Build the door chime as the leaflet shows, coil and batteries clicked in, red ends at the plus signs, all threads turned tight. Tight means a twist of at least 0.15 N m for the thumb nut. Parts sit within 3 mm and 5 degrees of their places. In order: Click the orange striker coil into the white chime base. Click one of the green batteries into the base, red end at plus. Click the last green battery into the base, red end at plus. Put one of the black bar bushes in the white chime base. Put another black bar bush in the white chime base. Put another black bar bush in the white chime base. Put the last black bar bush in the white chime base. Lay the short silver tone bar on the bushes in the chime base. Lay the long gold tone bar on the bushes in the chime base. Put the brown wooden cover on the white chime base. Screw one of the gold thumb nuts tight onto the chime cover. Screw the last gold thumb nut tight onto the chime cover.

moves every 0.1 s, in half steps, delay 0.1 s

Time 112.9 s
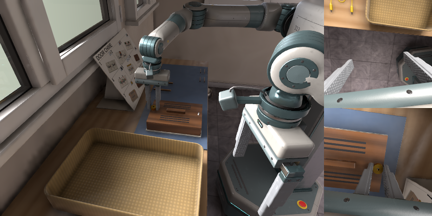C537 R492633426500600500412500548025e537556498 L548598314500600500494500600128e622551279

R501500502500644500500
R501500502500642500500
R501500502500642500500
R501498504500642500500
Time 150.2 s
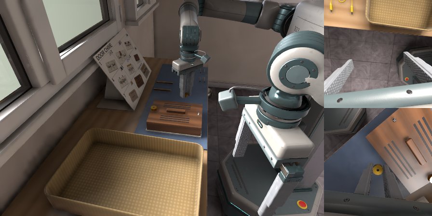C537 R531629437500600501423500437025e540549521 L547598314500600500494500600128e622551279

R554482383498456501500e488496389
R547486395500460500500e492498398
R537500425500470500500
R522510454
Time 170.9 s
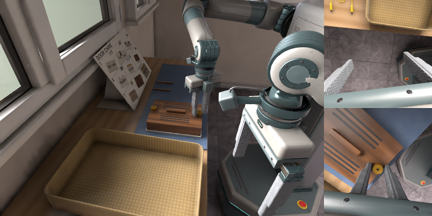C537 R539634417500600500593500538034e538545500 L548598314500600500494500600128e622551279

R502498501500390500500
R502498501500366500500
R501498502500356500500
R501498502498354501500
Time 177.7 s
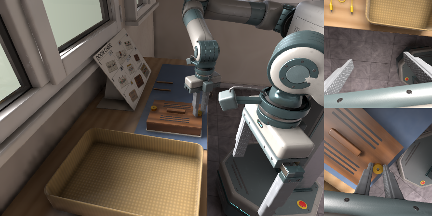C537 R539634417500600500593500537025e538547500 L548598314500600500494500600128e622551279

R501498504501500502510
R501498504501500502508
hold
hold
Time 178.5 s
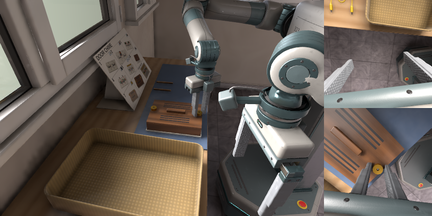C537 R539634417500600500579500561033e538546500 L547598314500600500494500600128e622551279

R502498501500366500500
R502498501499360498500
R502498501500360500500
R501498502500358500500
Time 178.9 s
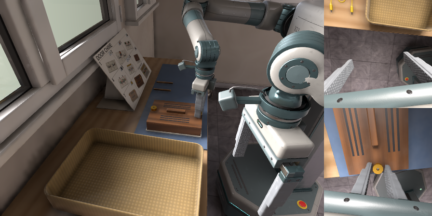C537 R539634417500600500515500599033e538549501 L547598314500600500494500600128e622551279

R501498502500358500500e499508498
R501498502500358500500
R502498501500360500500
R502498501498360501500
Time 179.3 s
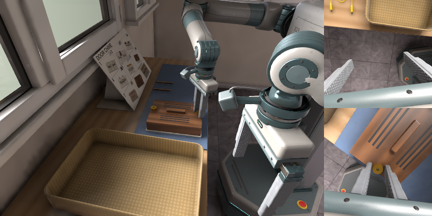C537 R539634417500600500448500585033e538550501 L548598314500600500494500600128e622551279

R502500501500358500500
R501498502500358500500
R501498502500358500500
R502498501500360500500e499506498
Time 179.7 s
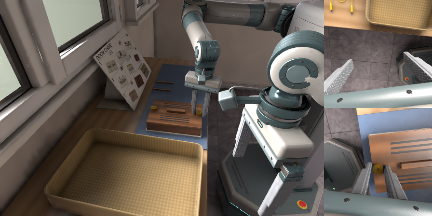C537 R539634417500600500401500514033e538552501 L547598314500600500494500600128e622551279

R502498501500360500500
R503498503500358500500
R502498501500358500500
R501500504500358500500
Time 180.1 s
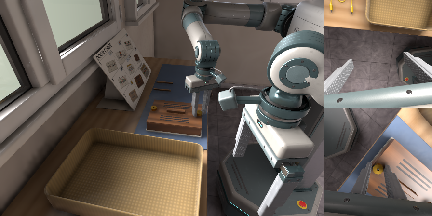C537 R539634417500600500421500439033e537553501 L548598314500600500494500600128e622551279

R501500502500358500500
R501498502500358500500
R501498502500360500500
R502498501500360500500e500500500
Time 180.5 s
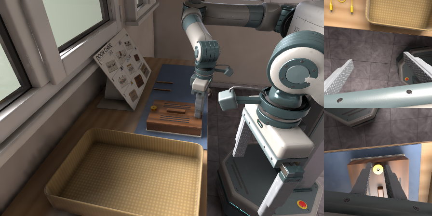C537 R539634417500600500477500403033e537555502 L547598314500600500494500600128e622551279

R502498501500360500500
R502498501500358500500
R502498501500358500500
R501498502500358500500
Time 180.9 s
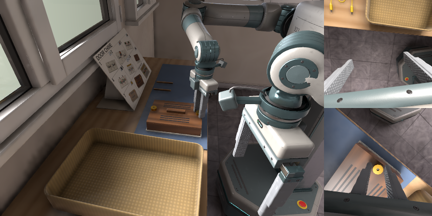C537 R539634417500600500561500421033e537555502 L548598314500600500494500600128e622551279

R501498502500366500500
R501498502500402500500
hold
hold
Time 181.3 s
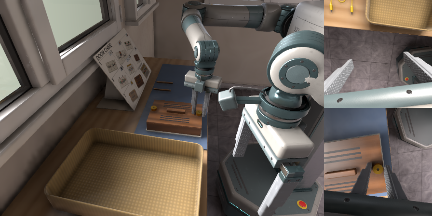C537 R539634417500600500592500462033e537556502 L547598314500600500494500600128e622551279

R502498501501494502467
hold
hold
R503498503500500500500
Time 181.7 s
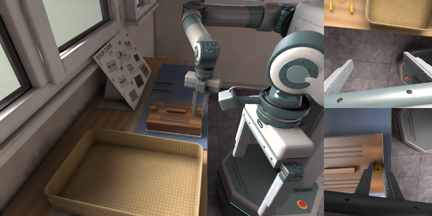C537 R539634417500600500593500463025e537556502 L547598314500600500494500600128e622551279

R503498503500508500500
R503498503500544500500
R503498503500586500500
R503498503500618500500e500494494
R503500503500634500500
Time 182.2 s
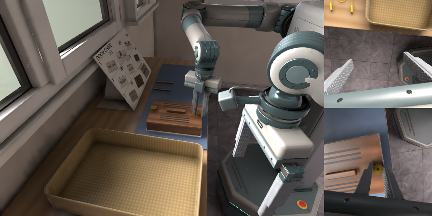C537 R539634417500600500579500439025e537556502 L547598314500600500494500600128e622551279

R502500501500640500500
R502500501500642500500
R502500501500642500500
R502500501500640500500
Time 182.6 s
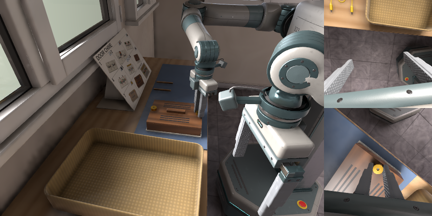C537 R539634417500600500514500401025e537555502 L548598314500600500494500600128e622551279

R502500501500640500500e500496494
R502500501500640500500
R502502501500642500500
R502502501500642500500
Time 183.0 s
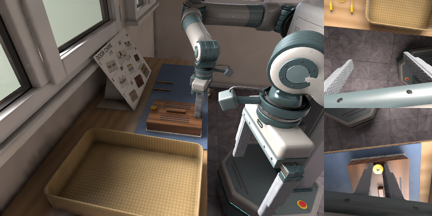C537 R539634417500600500433500426025e537554502 L548598314500600500494500600128e622551279

R502502501500640500500e500496494
R502502501500640500500
R502502501500640500500
R502502501500642500500
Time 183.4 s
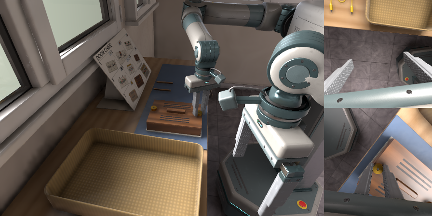C537 R539634417500600500401500485025e537553501 L548598314500600500494500600128e622551279

R502502501500642500500e501492496
R502504501500642500500
R502504501500640500500
R502504501500640500500
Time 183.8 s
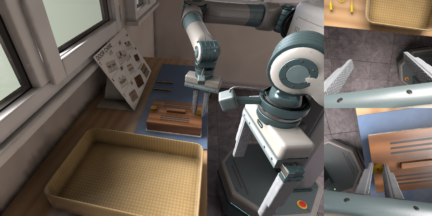C537 R539635417500600500426500567025e538551501 L548598314500600500494500600128e622551279

R502504501500640500500
R502504501500634500500
R502504501500598500500
hold
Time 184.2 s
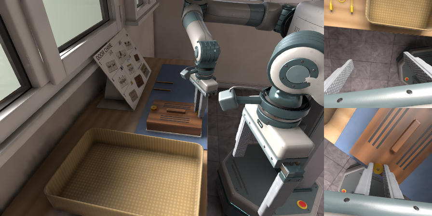C537 R539635417500600500483500599025e538550501 L548598314500600500494500600128e622551279

hold
R501504502500508500500
hold
hold
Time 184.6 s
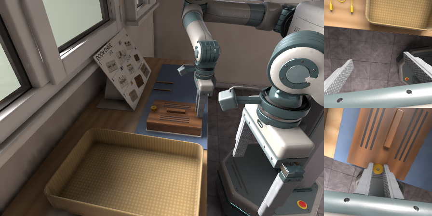C537 R539635417500600500498500600025e538550501 L548598314500600500494500600128e622551279

R501502502
R501498502500502500512
hold
hold
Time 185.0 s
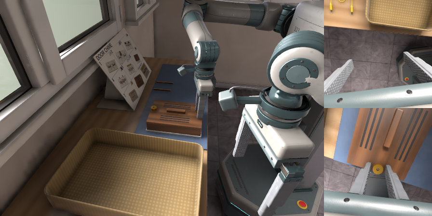C537 R539635417500600500499500600037e538550501 L547598314500600500494500600128e622551279

R502496501
hold
hold
hold
R501486502
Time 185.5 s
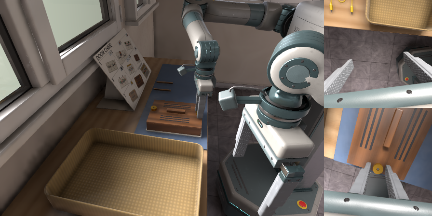C537 R539635417500600500499500600037e538550501 L547598314500600500494500600128e622551279

R501470502
R502438506e505460503
R501412512e508444514
R502392535e512434534
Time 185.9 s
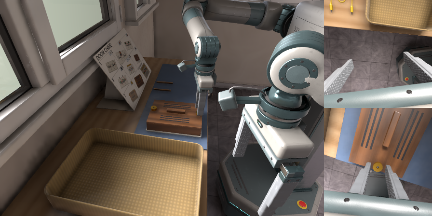C537 R539625418500600500499500600037e538545502 L547598314500600500494500600128e622551279

R500388558e515436560
R497398580e518440580
R497412586e519452584
R498434573
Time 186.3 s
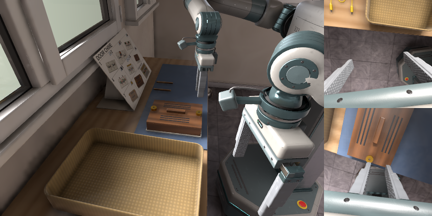C537 R538609430500600500499500600037e541535513 L548598314500600500494500600128e622551279

R500454552
R500474529
R502488514
hold
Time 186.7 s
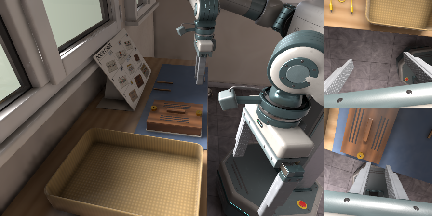C537 R538605435500600500499500600037e543532520 L547598314500600500494500600128e622551279

hold
hold
hold
hold
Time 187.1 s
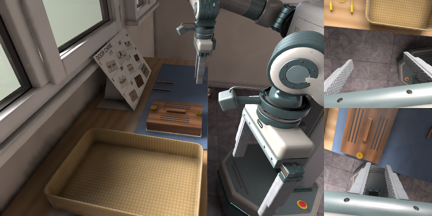C537 R538605435500600500499500600037e543532520 L548598314500600500494500600128e622551279

hold
hold
hold
hold
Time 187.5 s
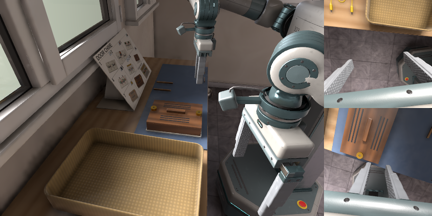C537 R538605435500600500499500600037e543532520 L547598314500600500494500600128e622551279

done
